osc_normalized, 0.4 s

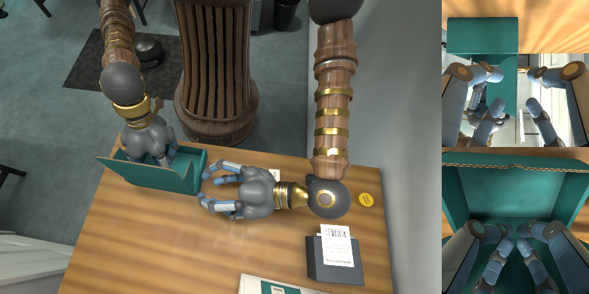R 716 2 919, 27 6 -96, 65 73 23, 15, tips 0 -17 179, 17 0 179, 0 17 179, -17 0 179. L 769 167 948, -2 -88 -47, 71 31 -63, 57, tips 0 38 179, 38 0 178, 0 -38 179, -38 0 179. Base. Camera 881 234 1531, -38 -10 -92, -17 98 -4

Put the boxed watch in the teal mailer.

[-0.025, -0.004, -0.003, -0.002, 0.017, 0.000, 0.85, 0.000, 0.000, 0.000, 0.000, 0.000, 0.000, 0.000, 0.000, 0.000, 0.000, 0.000, 0.000, -0.011, 0.044, -0.004, 0.034, 0.017, 0.027, 0.40, 0.000, 0.016, 0.005, 0.021, 0.001, 0.000, 0.000, -0.017, 0.001, -0.020, 0.001, 0.002, 0.000, 0.000, 0.000]
